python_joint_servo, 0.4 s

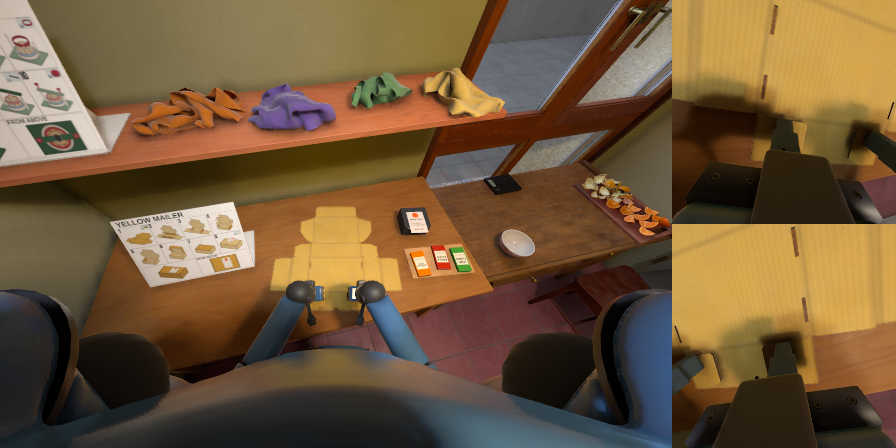R joints -25 -16 100 2 -67 26, 364 -77 23, 26 15 -95, 0 -99 -16, 0. L joints -25 -16 100 2 -67 25, 365 79 23, 27 -15 -95, 0 -99 15, 0. Torso joints 819. Base. Head 0 56. Camera 99 0 913, 56 0 -83, 0 -100 0
right.servo_j([-0.433, -0.274, 1.746, 0.029, -1.168, 0.450])
right.gripper.move(0.000)
left.servo_j([-0.428, -0.275, 1.745, 0.027, -1.161, 0.439])
left.gripper.move(0.000)
torso.move(0.819)
base.move(0.000, 0.000, 0.000)
head.move(-0.001, 0.977)

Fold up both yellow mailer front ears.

right.servo_j([-0.359, -0.315, 1.896, 0.023, -1.289, 0.376])
left.servo_j([-0.348, -0.313, 1.895, 0.030, -1.290, 0.359])
head.move(0.002, 0.977)
